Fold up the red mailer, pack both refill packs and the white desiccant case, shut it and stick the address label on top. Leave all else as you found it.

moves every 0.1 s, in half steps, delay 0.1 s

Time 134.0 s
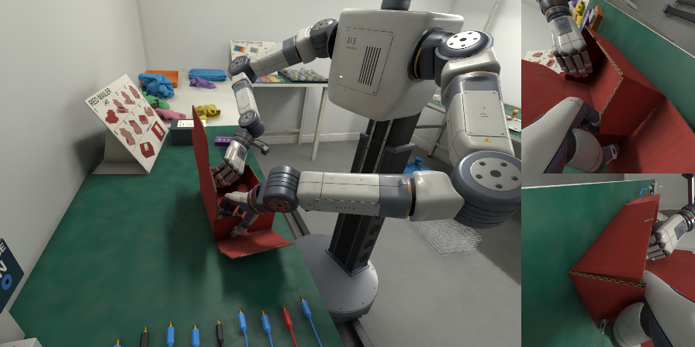C531 R472617429428568483528506404004t514536623i519554623m504554625r487554622l472553609e486553535 L490616376460591486533500406004t515463624i521444625m503445625r488446622l473444609e589553336

L519412514518486488500i500486500m500485500r500484500l500489501
L534398523530472477500t500508500i500491500l500491500e523454474
L538414543534454476500l500493500e528462478
L537446557530438477500m501499501e529496492
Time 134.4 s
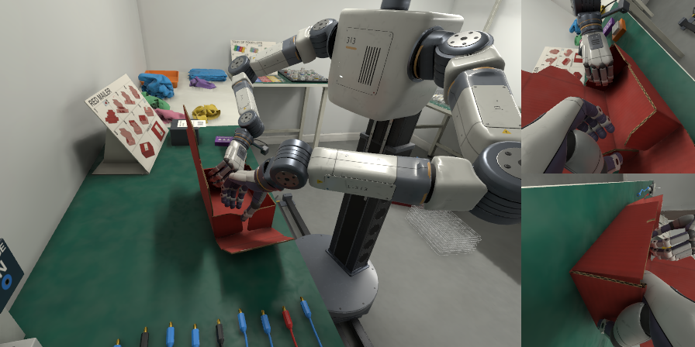C531 R472617429429568482529505404004t514536623i519554623m504554625r487554622l472553609e486553536 L495601380470595493545508411030t515476624i521431625m503431625r488430622l473433609e592548333

L536478570522430481500e525542513
L530490571519426482500l500499500e516562525
L528494574517422484500
L526496572515422486500
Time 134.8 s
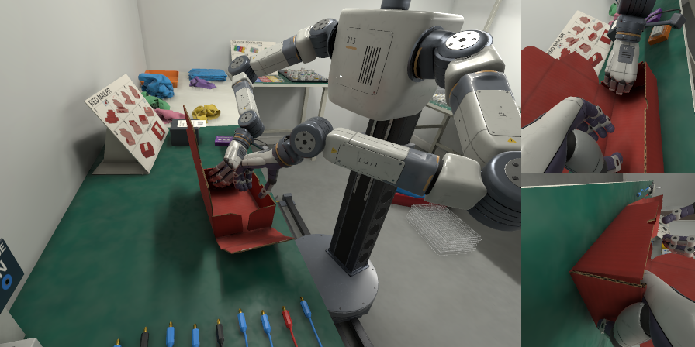C531 R472617429429568482529505404004t514536623i519554623m504554625r487554622l472553609e486552536 L503596395486599497584511447030t515476624i521431625m504430626r488430622l473429609e597555335

L524514564514430489500
L517536551512444489500
L509556531507464492500
L501560512
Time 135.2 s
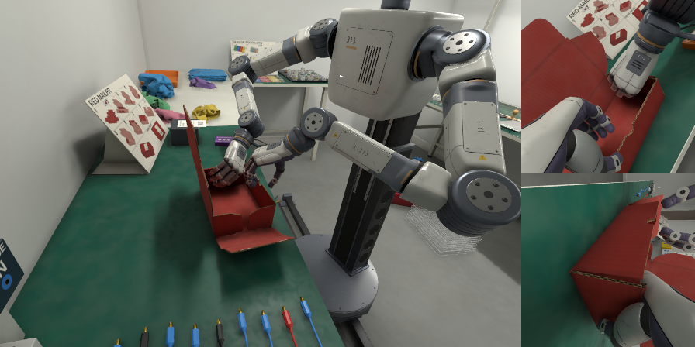C531 R472617429429568482529505404004t514536623i519554623m504554625r487554622l472553609e486553536 L508599405492600501598508482030t515476624i521431625m504430626r488430622l473429609e595564342

L498546500500496498500
hold
L498506500
hold
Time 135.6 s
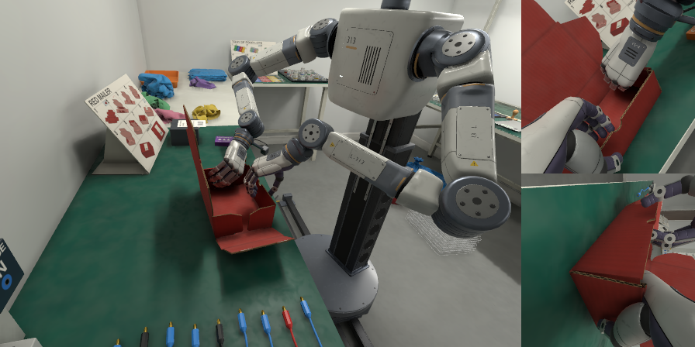C531 R472617429429568482529505404004t514536623i519554623m504554625r487554622l472553609e486552536 L508606405493600501599507485030t515476624i521431625m504430626r488430622l473429609e596569345

hold
hold
hold
L494502499
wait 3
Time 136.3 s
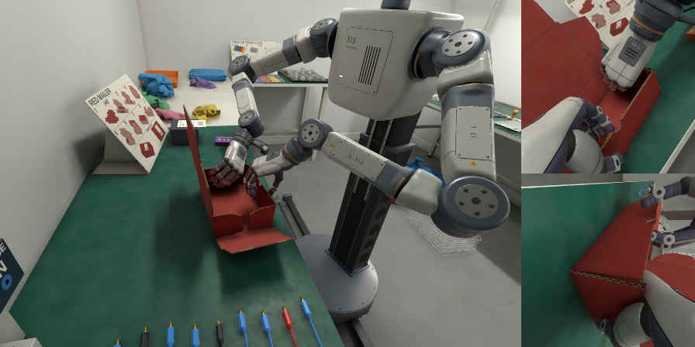C531 R472617429429568482529505404004t514536623i519554623m504554625r487554622l472553609e486552536 L507606405493600501599507485030t515476624i521431625m504430626r488430622l473429609e596569345

L498474498t500498501i500502500m500502500r500502500l500502500
Rt505528487i501489495m500492496 L499448496498502500500t500497500
Rt504525490i501491497m500493497 L494436483488514509500t500498500l500501500
Rt504522491i500492497m501494497r501495498 L490446465473526516500
